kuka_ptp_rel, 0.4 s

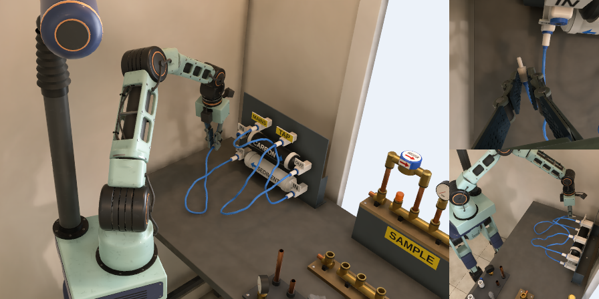R joints -67 48 -30 80 27 49 -9, 453 473 137, 14 12 -98, 65 -76 0, 12. Torso joints 420. Base. Camera -206 -1016 1226, 35 75 -56, 92 -39 6

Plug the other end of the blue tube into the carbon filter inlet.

PTP_REL {A1 -1.97, A2 0.11, A3 -5.90, A4 -2.79, A5 -0.20, A6 5.23, A7 17.06}
GRIP(0.0)
